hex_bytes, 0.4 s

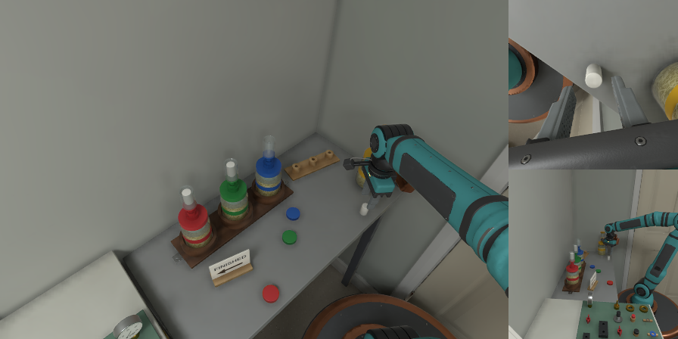R 324 743 567, -1 100 -1, -6 1 100, 42. Camera 1595, -1 73 68, 100 2 0

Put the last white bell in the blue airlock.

8038058868008008009D9
